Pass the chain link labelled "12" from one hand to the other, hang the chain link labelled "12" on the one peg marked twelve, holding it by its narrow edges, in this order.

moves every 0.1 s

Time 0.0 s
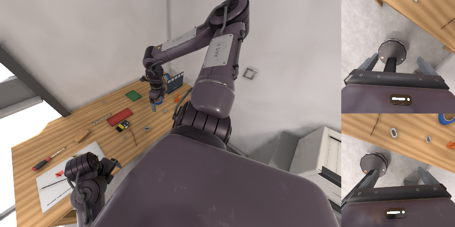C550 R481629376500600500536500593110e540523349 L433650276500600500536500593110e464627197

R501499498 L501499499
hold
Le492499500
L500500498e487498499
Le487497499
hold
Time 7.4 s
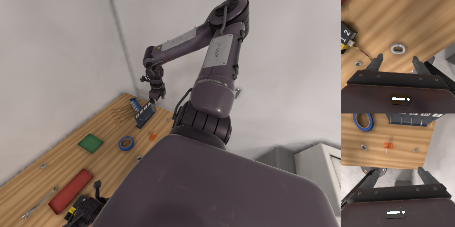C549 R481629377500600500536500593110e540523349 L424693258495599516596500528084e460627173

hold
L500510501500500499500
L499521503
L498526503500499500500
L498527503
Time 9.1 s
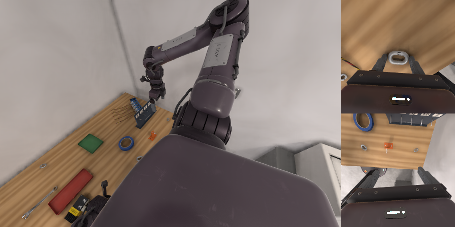C549 R481629377500600500536500593110e540523349 L423711261496599515596500528058e453626176

hold
hold
hold
R499501488500497504460 L502489501501500499500
R498504477501494508460 L503479503502500497500
R497506468501492511460 L506475506504499492500
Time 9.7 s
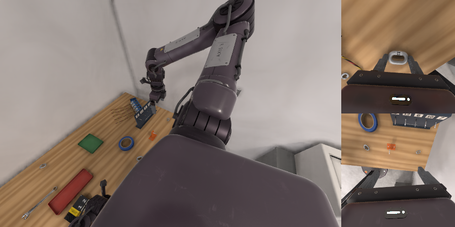C550 R480631372494600500531502595110e544522347 L424707262498599516596497528058e455626175

R495508462501491513500 L509475508505499487500
R493509459501490515470 L511476512506499484500
R492510459501489515500 L512478516507499483500
R491510460501489515500 L515479519507499483500
R490509461500489515500 L516478521507499484500
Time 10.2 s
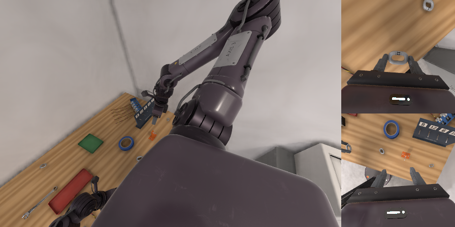C549 R476636351469595498511506599066e552519341 L430694270525593528590467528058e460627190

R490509461500489516500 L517477524507499484500e481491522
R491509462501489516500 L518477525508499483500e462487508
R490508463501489516500 L518478524507499483500e458485502
R488509464501489515500 L518477523507499483500e466484506
R489509465501489515500 L518474525507499483500e474485511
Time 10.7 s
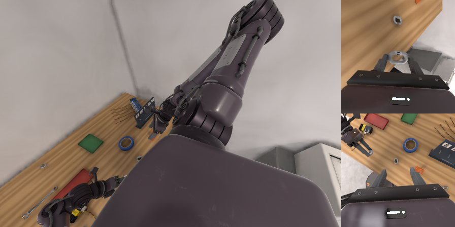C549 R470642331444582489489505599066e554523343 L439682284551576540575438523058e445621196

R489509467501489516500 L518473526507499483500e480486514
R489509467501489516500 L518470526507499483500e484487515
R488509468501490515500 L517467525508499484500e487487515
R487508470501490514500 L516466522508499485500e490488514
R488508472501490514500 L514466519507499485500e492489513
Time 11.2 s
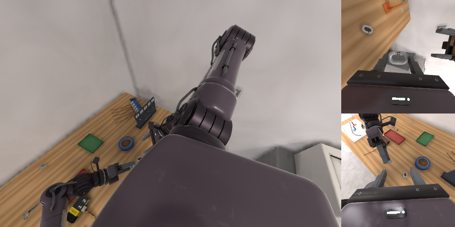C550 R463647314426563477468497595066e549539351 L448666298570551550551415514058e437614203

R491507477500492512500 L511470515505499488500e493491511
R493505483500494508500 L508476510504499491500e495494508
R497502491501497504500 L505485505
R500500496 L502494500501500498500
R501499498
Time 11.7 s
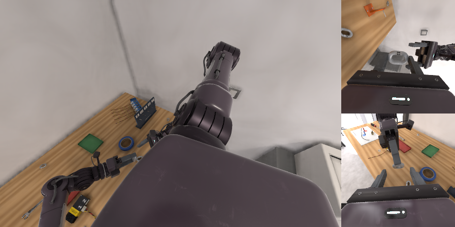C550 R460649307421554470460492591066e546549354 L452655304575538554539408509058e436612205

hold
hold
hold
R501499498 L502500498
hold
hold
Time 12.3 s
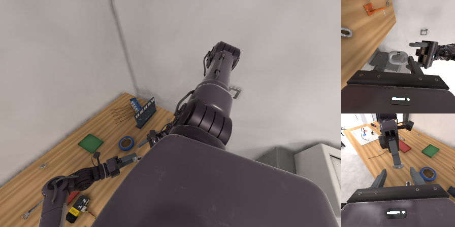C550 R460649307421554470461492592066e546549354 L452656304576537554538408509058e436612206

hold
R493506497499499501500
R485513495499498501500
R482515494499498500500
R484513495
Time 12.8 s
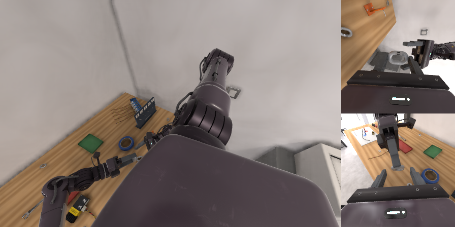C550 R455654305421553468459493591066e543556355 L452656304576537554538408509058e436612206

R488509495
R492505495500500500500
R497502496
hold
hold
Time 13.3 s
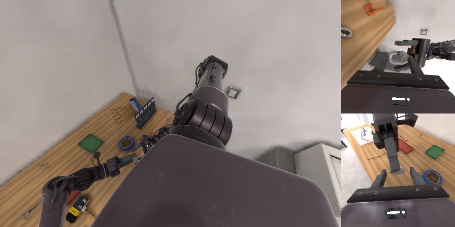C549 R451657304421552467458494591066e541561356 L452656304576537554538408509058e436612206

R500499499500500500460
hold
hold
hold
hold
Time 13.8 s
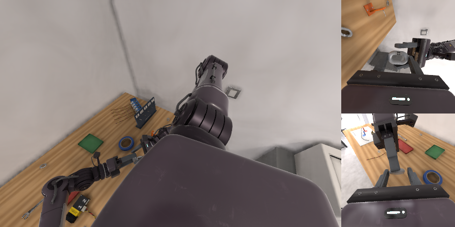C550 R450657304421552467458494591045e541561356 L452656304576537554538408509058e436612206

hold
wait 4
L501499497500500500527
hold
hold
hold
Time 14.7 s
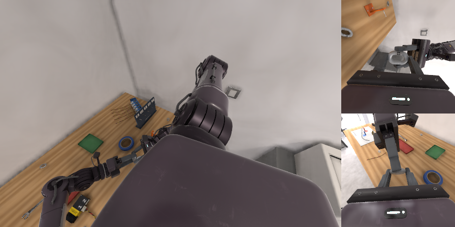C550 R451657303422552467458494591040e541561356 L452656304575537554538408510058e436613205

hold
L501499498
hold
hold
R501500502500501500500 L497497496
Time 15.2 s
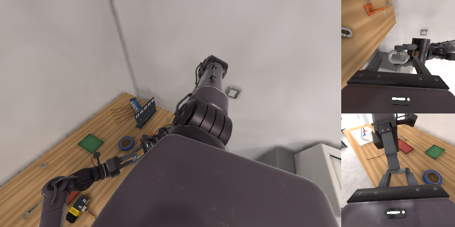C550 R450657304421553467458494591040e541561356 L452656304575537554538408510085e436613205

R500501508500503499500 L491494492e489494496
R498502518500506498500 L489494490e487493494
R497503528499509496500 L493496492e491495496
R497505538499512494500 L498497496e494496499
R498508548499515493500 L500498498e497497502
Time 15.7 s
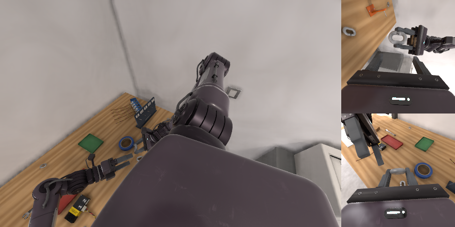C549 R449660320421558480474498596040e542558356 L448654301576537554538408510085e432611202

R499509553499516493500 Le499498503
R501510554499517493500
R502511553499517493500
R504511553499517492500
R506512553499518492500
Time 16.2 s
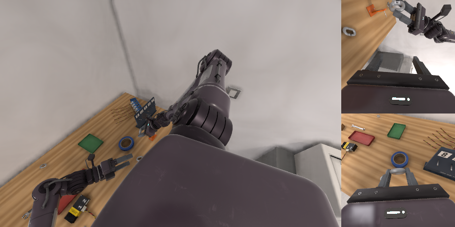C550 R449666350428569503506502600040e542556356 L448654301575537554538408510085e432611202

R507512553499518492500
R509513552498517492500
R511513552498517493500
R513514550499516493500
R513513546499515493500
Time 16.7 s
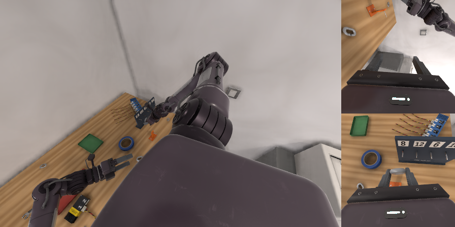C550 R455675379442579521537502593040e541558356 L448654301575537554538408510085e432611202

R511511536499513494500
R509507526500510496500
R507504515500506497500
R504501506
R501499501
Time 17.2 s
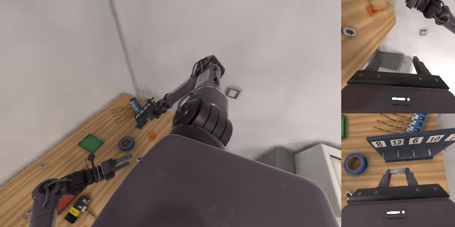C550 R458678390450582528549500587040e539561356 L448654301575537554538408510085e432611201

hold
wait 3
R501497498
hold
hold
hold
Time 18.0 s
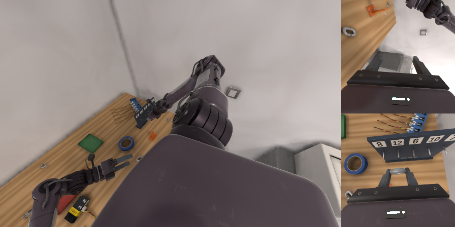C550 R458678390450582527549500587040e539561356 L448654301575537554538408510085e432611202

R495503502
R490507506
R487509507
R487509508500501500500
R487507508
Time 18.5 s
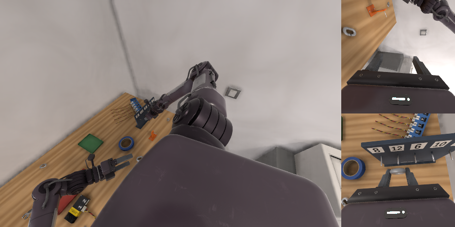C550 R452683393450582528549501587040e534567357 L448654301575537554538408510085e432611201

R487506508500500501500
R488503507
R489501506500500500500
R490500505
R491501503
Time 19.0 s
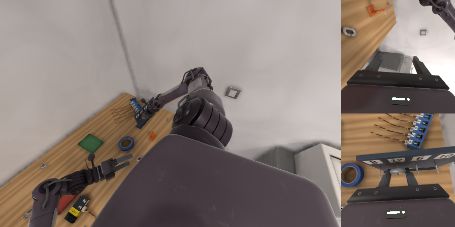C550 R445685398450582527549501587040e529573356 L448654301575537554538408510085e432611201

R495503502
R498504500
R500503500
R500503498
R501501498
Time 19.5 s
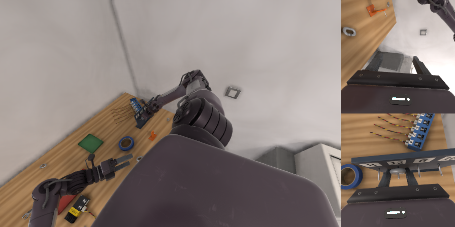C550 R443688398450582527549501587040e527576356 L448654301575537554538408510085e432611201

hold
hold
R501498499
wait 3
R501498499
hold
R501498499
hold
hold
R501498499500500500513
hold
hold
